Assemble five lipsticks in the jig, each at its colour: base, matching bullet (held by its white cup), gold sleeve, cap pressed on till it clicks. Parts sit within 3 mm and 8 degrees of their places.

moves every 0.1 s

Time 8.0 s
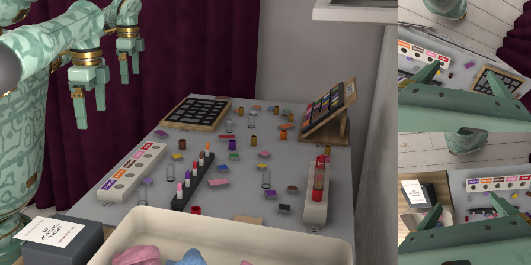C523 R438590486499600500513500599110e417542417 L445593582499600500514500599110e417558645

R499499500500500500460 L499499500500500500460
R503498501500502500460 L503497500500502500460
R508495501500505499460 L510495499501504499460e503492496
R515496503500509499460 L521497496501508499469
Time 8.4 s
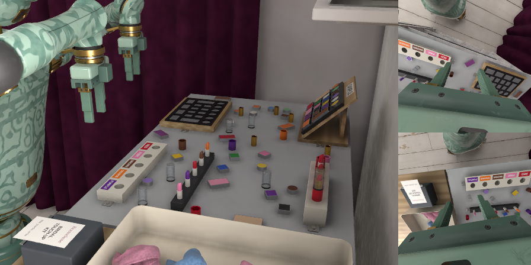C523 R440588487500600500519500598043e417542417 L448592582500600500518500598047e418556644

R522499504500513500470 L533501493500513499500
R526503505500515500500 L540506492500516500500
R526505505500516500500 L540508493500517500500
R524506505500516500500 L538508493500517499500
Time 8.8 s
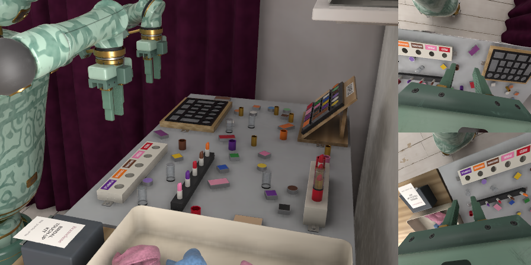C523 R451590489499600500541500591028e421542422 L465594578499600500541500591040e427557638

R524506505500516499500 L538509493500517499500
R525509505500516499500 L539511492500517499500
R525511505500516499500 L539514492500517499500
R521511504500514499500 L532515494501514499500
